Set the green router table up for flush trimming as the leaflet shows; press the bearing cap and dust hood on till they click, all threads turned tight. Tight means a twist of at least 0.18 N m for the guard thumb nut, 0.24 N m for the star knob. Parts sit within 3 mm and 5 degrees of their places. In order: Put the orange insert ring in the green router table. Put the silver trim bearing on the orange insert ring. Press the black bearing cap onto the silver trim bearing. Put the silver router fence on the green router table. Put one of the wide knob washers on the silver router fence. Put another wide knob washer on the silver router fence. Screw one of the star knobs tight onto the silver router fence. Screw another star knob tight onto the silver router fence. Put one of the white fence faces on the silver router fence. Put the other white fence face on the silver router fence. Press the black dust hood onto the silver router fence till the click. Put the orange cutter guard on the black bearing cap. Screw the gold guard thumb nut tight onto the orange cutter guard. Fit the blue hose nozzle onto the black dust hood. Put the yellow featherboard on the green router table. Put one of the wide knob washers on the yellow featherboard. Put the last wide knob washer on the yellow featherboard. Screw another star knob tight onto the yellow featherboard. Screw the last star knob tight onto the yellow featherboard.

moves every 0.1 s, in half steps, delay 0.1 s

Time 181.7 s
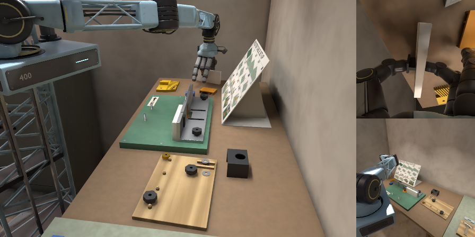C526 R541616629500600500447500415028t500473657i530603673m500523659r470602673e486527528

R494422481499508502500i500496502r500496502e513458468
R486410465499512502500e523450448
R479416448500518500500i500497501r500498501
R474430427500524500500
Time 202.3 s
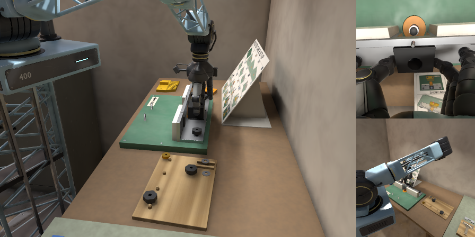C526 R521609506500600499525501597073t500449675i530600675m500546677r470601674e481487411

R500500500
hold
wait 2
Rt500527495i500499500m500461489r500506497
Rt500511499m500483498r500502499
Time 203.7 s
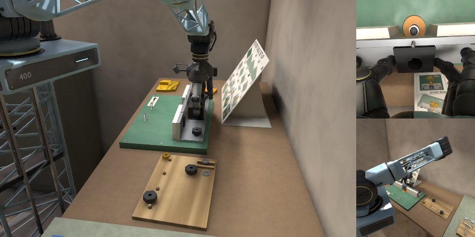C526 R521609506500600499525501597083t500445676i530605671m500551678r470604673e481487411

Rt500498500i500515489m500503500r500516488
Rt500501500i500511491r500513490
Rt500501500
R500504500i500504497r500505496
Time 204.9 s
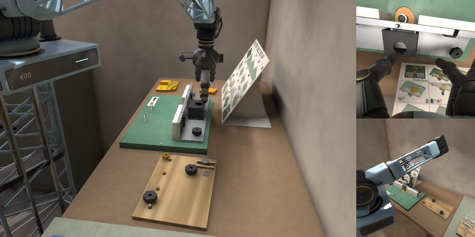C526 R528599517500600500506500600090t500442676i530625657m500555678r470624657e484485418

R541500584500462500500e539530572
R535500585500460500500e535528572
R533500585501460498500e530526571
R528498584501462498500e527526571
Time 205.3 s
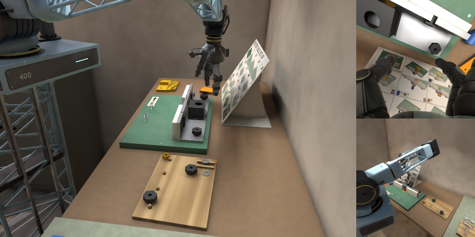C526 R536599535499600499477500597090t500442676i530625657m500555678r470624657e492491433

R523500585501462498500e525526575
R519500587500462497500e521522574
R515500589500462497500e518524577
R509500590501462498500e516522578
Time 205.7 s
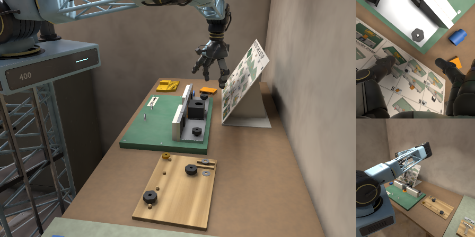C526 R541599553499600499450500587090t500442676i530625657m500555678r470624657e497497449

R507500589501462498500e513522578
R503498591501462498500e508518577
R498500592501460498500e506518581
R493506591501460498500e503520581
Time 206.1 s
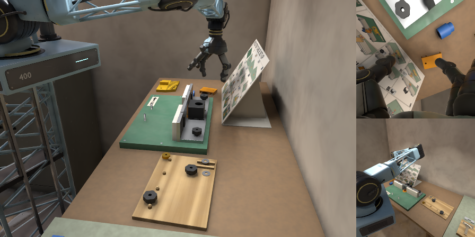C526 R541599572499600499428500569090t500442676i530625657m500555678r470624657e499502467

R491516592501462498500e500526582
R490544576501470498500e501544570
R491574557501478498500e500552554
R493580530501488498500e501550533
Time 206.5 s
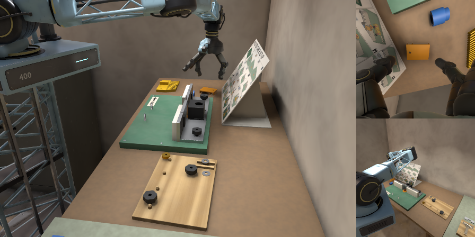C526 R539606590499600499413499549090t500442676i530625657m500555678r470625657e499508484

R497564510e501536513
R501538498e502522501
R500518497501500498500
hold
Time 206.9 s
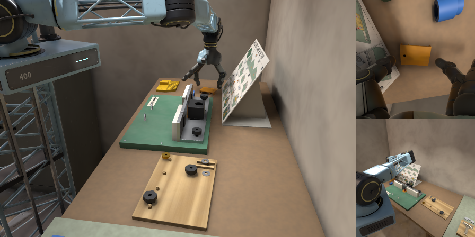C526 R539617592499600499411500546090t500442676i530625657m500555678r470625657e499517489

hold
hold
hold
R500510500t500501500m500499500
R501520498t500502500m500497500
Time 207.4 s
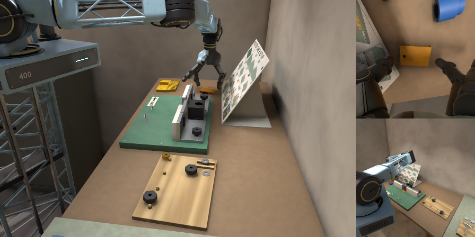C526 R539618593500600500411500545090t500442676i530625657m500555678r470625657e499517489

R501526498t500507500i500497502m500489499r500496504
R500524500t500502500i500499500m500497500r500500501
R497518500t500499500i500501499m500502500
R499512502t500498500r500501498
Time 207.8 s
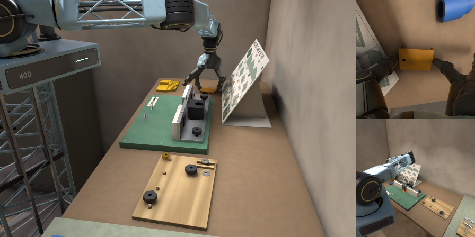C526 R539623592500600500411500545080t500446676i530622659m500549678r470624658e499519489

R500506500t500498500
Rr500502498
Rr500503497
Rr500503497
Rt500502500m500498500r500504496
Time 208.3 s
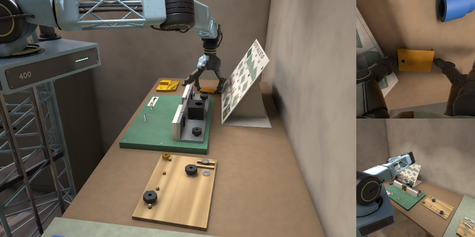C526 R539624592500600500411500545086t500444676i530625657m500553678r470620661e499520490

Rt500505500m500495500
hold
Rt500505500m500495500
Rt500505499m500495500
R501500498501500498500t500505498m500495499
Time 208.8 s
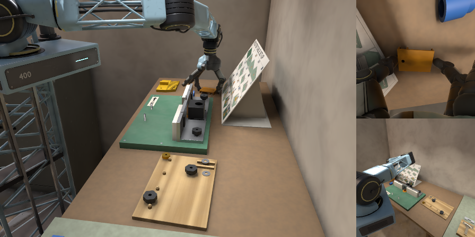C526 R539624592500600500411500545078t500449676i530625657m500550678r470620661e499520490

Rt500505496m500495498
Rt500502500m500499500
R497500500t500505501i500497502m500493501r500503497
Rt500508501i500493506m500487500r500499500
